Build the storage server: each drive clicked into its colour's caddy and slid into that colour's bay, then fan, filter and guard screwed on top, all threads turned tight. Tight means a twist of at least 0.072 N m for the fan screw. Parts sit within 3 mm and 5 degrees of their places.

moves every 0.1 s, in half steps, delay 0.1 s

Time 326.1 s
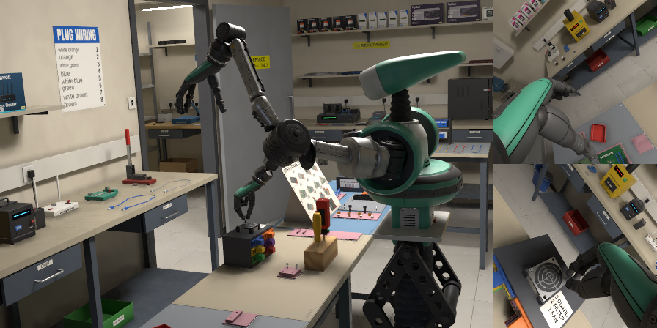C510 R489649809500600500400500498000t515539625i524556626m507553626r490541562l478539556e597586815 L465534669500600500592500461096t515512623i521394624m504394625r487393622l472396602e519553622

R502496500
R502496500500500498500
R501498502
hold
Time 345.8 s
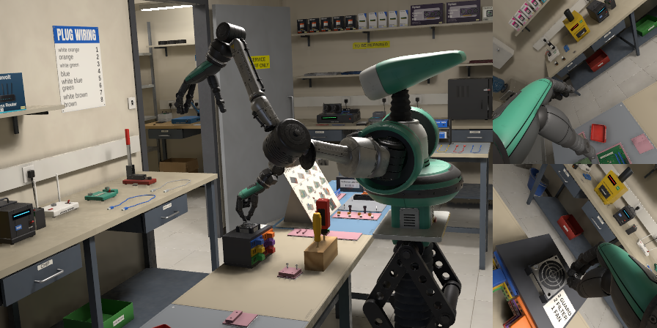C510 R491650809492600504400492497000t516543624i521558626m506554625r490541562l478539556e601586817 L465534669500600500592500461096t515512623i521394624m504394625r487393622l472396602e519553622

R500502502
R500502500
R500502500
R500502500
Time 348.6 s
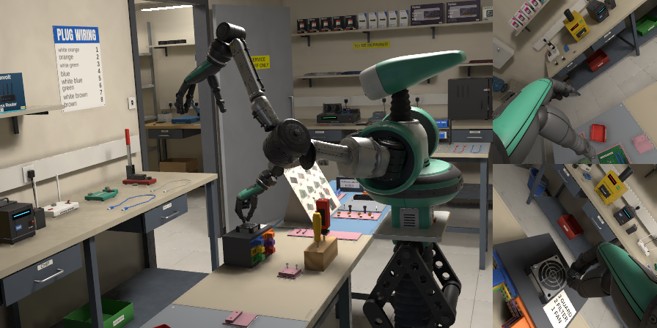C510 R490651809492600504400492497000t516543624i521558626m506555625r490541562l478539556e601587816 L465534669500600500592500461096t515512623i521394624m504394625r487393622l472396602e519553622

R502500499
R504500501
Rm500502501
hold
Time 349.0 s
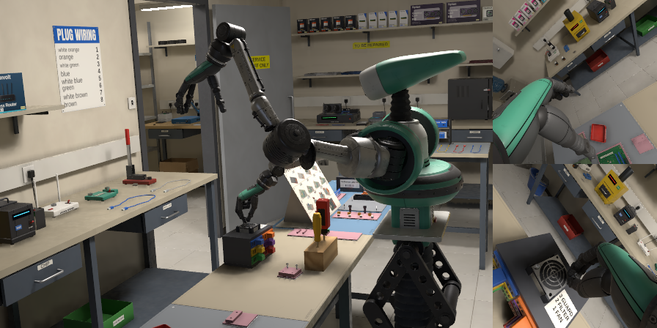C510 R491651809492600504400492497000t516544624i521558626m506556625r490541562l478539556e601587816 L465534669500600500592500461096t515512623i521394624m504394625r487393622l472396602e519553622

hold
hold
hold
hold
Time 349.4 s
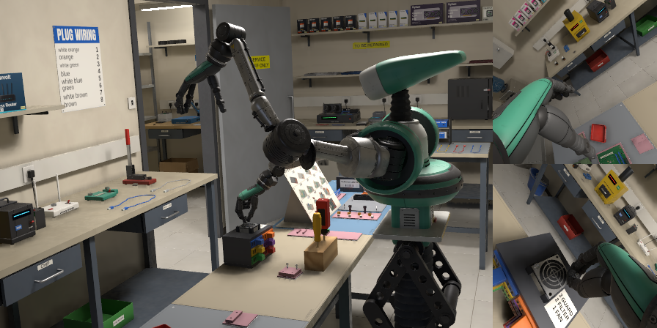C510 R491651809492600504400492497000t516544624i521558626m506557626r490541562l478539556e601587816 L465534669500600500592500461096t515512623i521394624m504394625r487393622l472396602e519553622

hold
hold
R500500500
R498500500
hold
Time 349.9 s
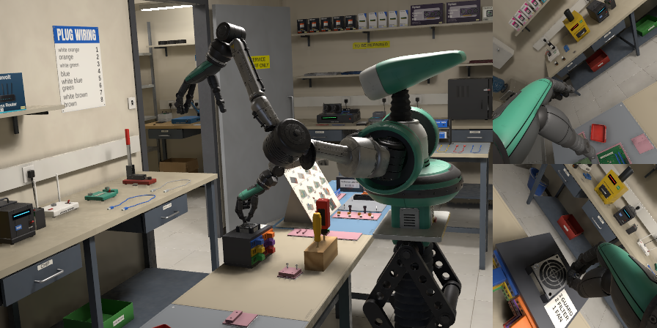C510 R491651809492600504400492497000t516544624i521558626m506557626r490541562l478539556e601587816 L465534669500600500592500461096t515512623i521394624m504394625r487393622l472396602e519553622

R499500498
hold
R501500496
R503500497
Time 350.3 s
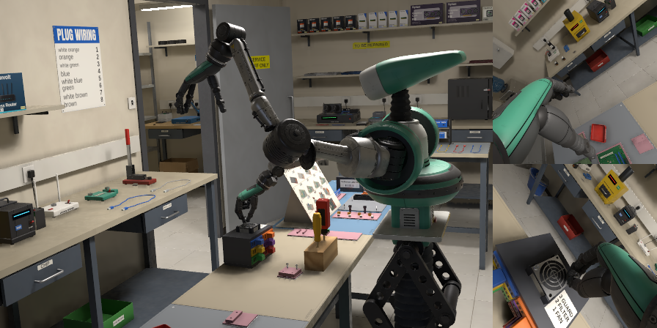C510 R490652808492600504400492497000t516544624i521557626m506557626r490541562l478539556e601587816 L465534669500600500592500461096t515512623i521394624m504394625r487393622l472396602e519553622

hold
R504500501
R503500503
Rm500499500
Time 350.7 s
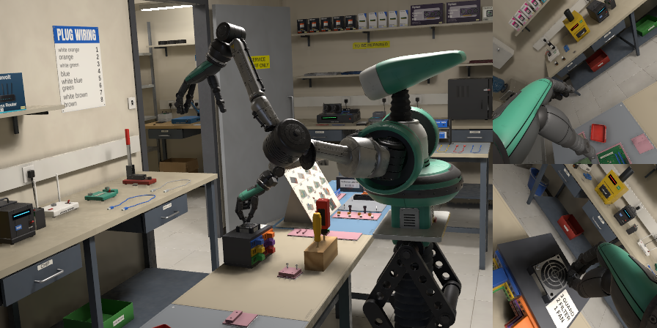C510 R491652808492600504400492497000t516544624i521557626m506558626r490541562l478539556e601587816 L465534669500600500592500461096t515512623i521394624m504394625r487393622l472396602e519553622

R499500504m500499499
R498500501
hold
R499500498
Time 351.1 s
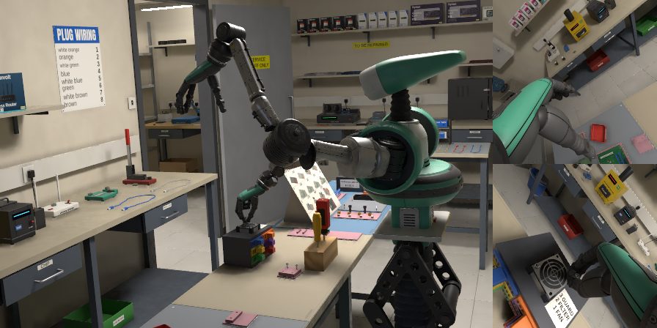C510 R491652809492600504400492497000t516544624i521557626m506557625r490541562l478539556e601587816 L465534669500600500592500461096t515512623i521394624m504394625r487393622l472396602e519553622

hold
hold
hold
Rt499488501i502503500m500504501r500500502l500500502
Rt499484501i502505500m500507501
